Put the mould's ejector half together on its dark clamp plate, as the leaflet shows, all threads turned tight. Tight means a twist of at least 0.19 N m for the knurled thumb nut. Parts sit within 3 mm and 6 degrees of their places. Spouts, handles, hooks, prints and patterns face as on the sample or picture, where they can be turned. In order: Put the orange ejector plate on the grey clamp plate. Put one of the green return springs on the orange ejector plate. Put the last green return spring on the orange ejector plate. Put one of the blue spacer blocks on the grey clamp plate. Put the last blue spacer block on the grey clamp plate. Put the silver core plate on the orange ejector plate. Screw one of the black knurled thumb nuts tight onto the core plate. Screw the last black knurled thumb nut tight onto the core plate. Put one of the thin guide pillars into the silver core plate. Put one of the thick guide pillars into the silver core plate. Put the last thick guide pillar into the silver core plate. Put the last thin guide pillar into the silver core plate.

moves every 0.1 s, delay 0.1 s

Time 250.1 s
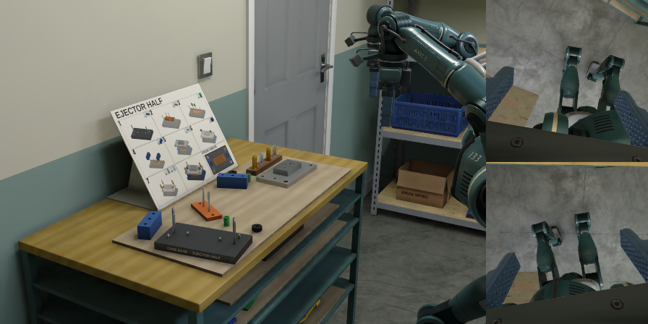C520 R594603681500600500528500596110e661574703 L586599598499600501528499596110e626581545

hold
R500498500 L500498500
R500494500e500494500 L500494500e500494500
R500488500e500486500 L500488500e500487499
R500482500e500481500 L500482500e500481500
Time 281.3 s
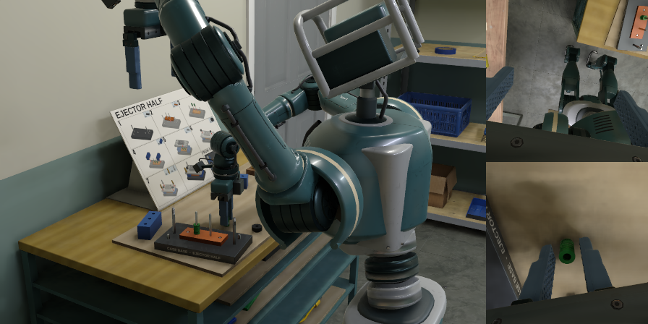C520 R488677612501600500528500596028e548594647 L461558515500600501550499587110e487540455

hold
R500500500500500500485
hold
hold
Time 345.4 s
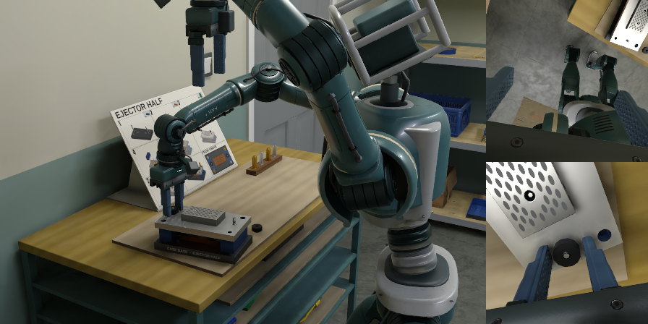C520 R455659591500600502453501412035e513585633 L484558522499600501526499596110e525540470

R500500500500446500500
R500500500500445500500
R500500500501445500500
R500500500501445500500
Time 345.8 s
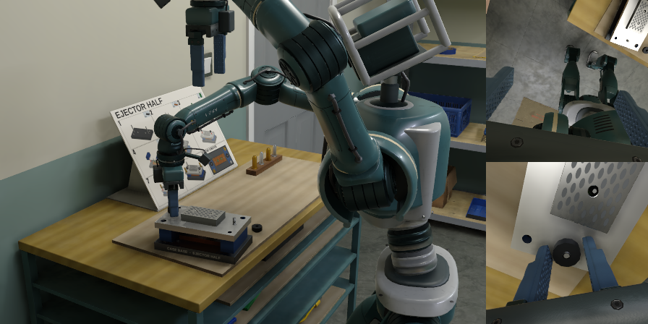C520 R455659591500600501541501409035e513588635 L485558522499600501526499596110e525540470

R500500500500446500500
R500501500500446499500
R500500500500445499500
R500500500500445500500
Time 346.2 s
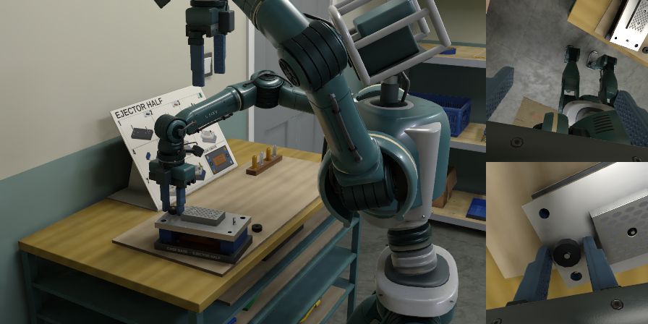C520 R455659591500600501591501458035e513590636 L485558522499600501526499596110e525540470

R500500500500446500500
R500500500501446500500e500501500
R500500500501445500500
R500500500500445500500
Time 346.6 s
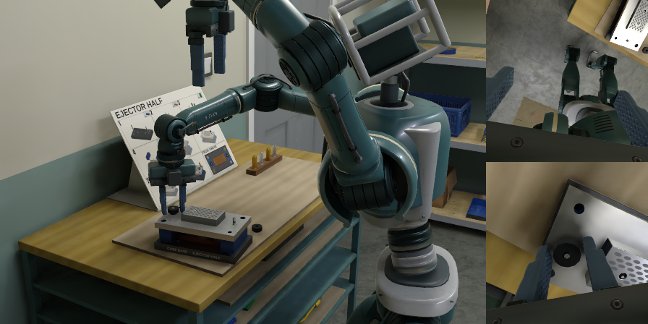C520 R455659591499600501593500537035e513592637 L484558522499600501526499596110e525540470

R500500500500445499500
R500500500501445499500
R500500500501446500500
R500500500500448500500
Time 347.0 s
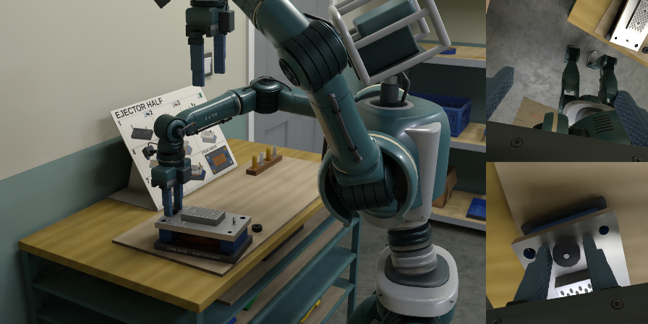C520 R455659591500600501536499593035e513594637 L484558522499600501526499596110e525540470

R500500500500456499500
R500500500500467500489
R500500500500482500500
R500500500500496500500
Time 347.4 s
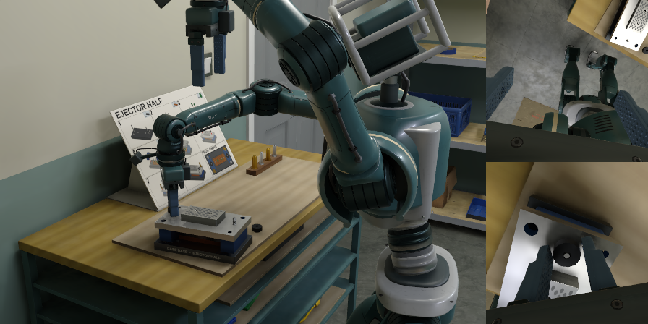C520 R455659591500600500468500595028e513596638 L484558522499600501526499596110e525540470

R500500500500512500500
R500500500500525500500e500496499
R500500500500539500495
R500500500500549500500
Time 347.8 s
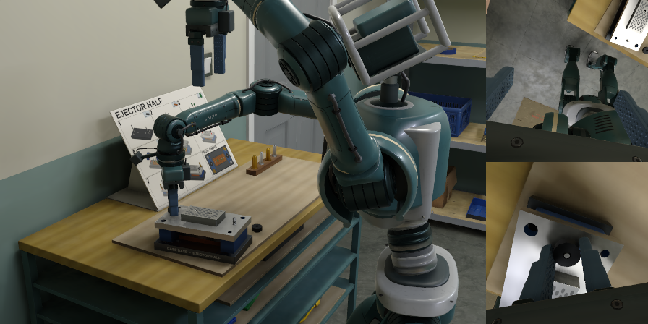C520 R455659591500600501484499599027e513595637 L484558522499600501526499596110e525540470

R500500500500554500500
R500500500500555501500
R500500500500554501500e501492499
R500500500500554501500
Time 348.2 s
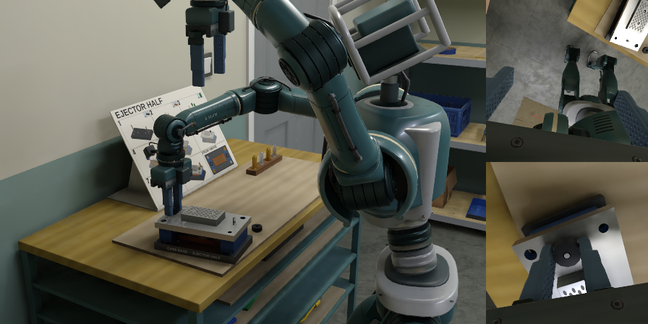C520 R455659591500600501566499575027e513593637 L484558522499600501526499596110e525540470

R500500500499555501500
R500500500499555501500
R500500500499555501500
R500500500500555501500
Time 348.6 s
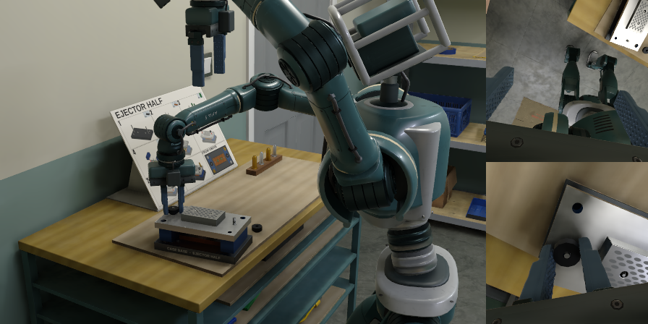C520 R455659591500600501599500514027e513591636 L484558522500600501526499596110e525540470

R500500500500554501500
R500500500500554501500
R500500500500554501500e501491497
R500500500500555501500
